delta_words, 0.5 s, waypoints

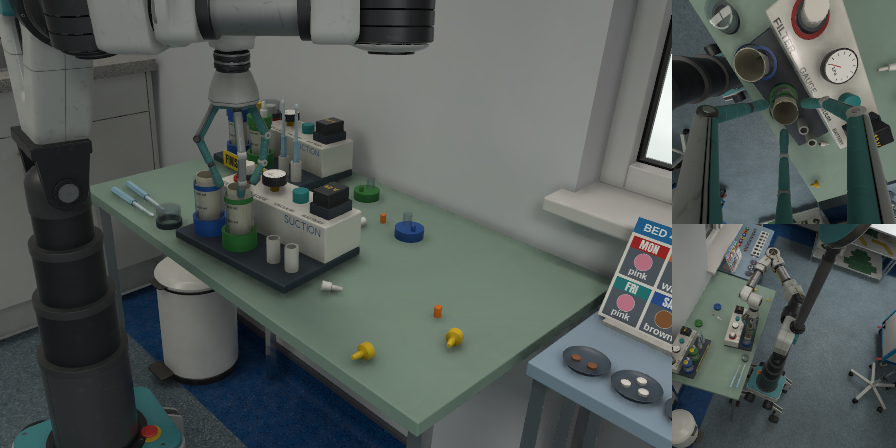R -161 452 1084, 1 100 -1, 97 -1 -24, 55, tips 0 -33 199, 31 18 200, -29 17 200. Base. Camera 1394, 1 44 90, 100 -3 0

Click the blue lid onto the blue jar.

R right 46 up 28 away 14 cw 1 open 22t500488501i508504500m490506500 B500500500
